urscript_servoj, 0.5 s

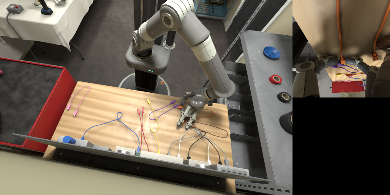R joints -44 33 22 104 -57 87 49, 348 343 855, 13 -48 -87, 98 17 6, 18, tips 0 -20 155, 30 127 154, 0 21 160, -30 125 157. Torso joints 645. Base. Camera 759 216 1666, -45 -11 -89, -30 95 3
servoj([-0.7750, 0.5681, 0.3903, 1.8151, -0.9957, 1.5227, 0.8482])
rq_move(225)
set_thumb([0.000, -0.020, 0.155])
set_index([0.030, 0.127, 0.154])
set_middle([0.000, 0.021, 0.160])
set_ring([-0.030, 0.125, 0.157])
set_torso([0.645])
set_base([0.000, 0.000, 0.0000])

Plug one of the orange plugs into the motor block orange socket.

servoj([-0.7774, 0.5869, 0.3869, 1.8079, -0.9973, 1.5269, 0.8422])
rq_move(215)
set_thumb([0.000, -0.028, 0.163])
set_index([0.030, 0.121, 0.160])
set_ring([-0.030, 0.126, 0.157])
set_torso([0.644])
set_base([0.000, 0.000, -0.0001])
